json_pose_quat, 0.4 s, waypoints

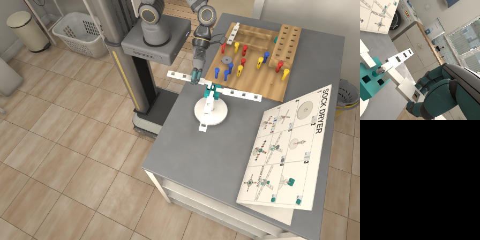R 384 -276 1061, -13 -20 -97, 21 -96 17, 22, tips 13 23 104, 18 57 105, 4 57 105. Base. Camera 595 -787 1717, -26 43 -87, 91 40 -7
{"arm": {"position": [0.384, -0.276, 1.061], "rotation": [0.095, 0.987, 0.101, -0.077], "gripper": 0.022, "thumb": [0.013, 0.023, 0.104], "index": [0.018, 0.057, 0.105], "middle": [0.004, 0.057, 0.105]}, "base": [0.000, 0.000, 0.000]}

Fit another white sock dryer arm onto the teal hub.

{"arm": {"position": [0.382, -0.273, 1.058], "rotation": [0.104, 0.987, 0.080, -0.093], "gripper": 0.007, "thumb": [0.014, 0.031, 0.102], "index": [0.018, 0.052, 0.103], "middle": [0.004, 0.054, 0.104]}, "base": [0.000, -0.001, 0.000]}
